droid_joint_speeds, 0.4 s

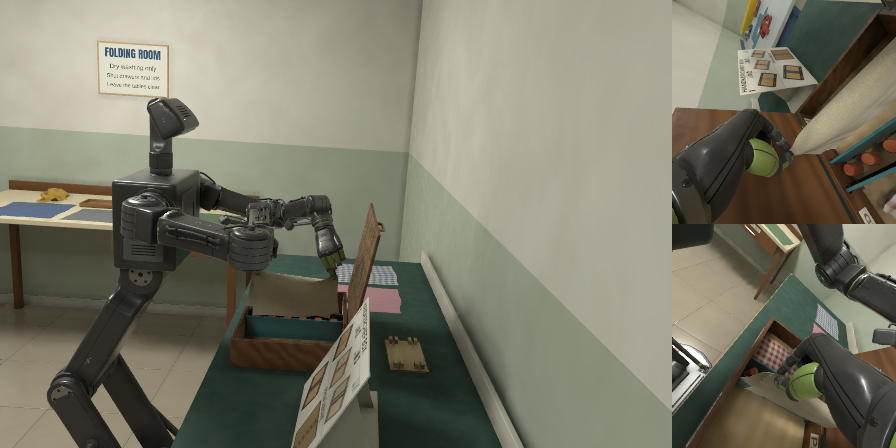R joints 86 29 -87 126 81 -56 9, 300 41 230, 1 1 -100, 0 100 1, 0, tips 15 39 124, 17 52 124, 6 45 63, -10 43 56, -22 41 51. L joints 66 32 -60 99 74 -67 -39, 526 39 231, 39 1 -92, 0 100 1, 0, tips 16 -40 123, 16 -55 124, 6 -45 63, -10 -43 56, -22 -42 51. Torso joints 474. Base. Camera 513 -1619 777, 1 97 -23, 100 1 6

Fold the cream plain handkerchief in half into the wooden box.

[0.00, 0.02, 0.00, 0.01, 0.01, 0.00, -0.01, 1.00, 0.000, 0.000, 0.000, 0.000, 0.000, 0.000, 0.000, 0.000, 0.000, 0.000, 0.000, 0.000, 0.000, 0.000, 0.000, 0.00, -0.01, 0.00, -0.01, -0.01, 0.00, 0.01, 1.00, 0.000, 0.000, 0.000, 0.000, 0.000, 0.000, 0.000, 0.000, 0.000, 0.000, 0.000, 0.000, 0.000, 0.000, 0.000, 0.000, -0.001, 0.001, 0.000]
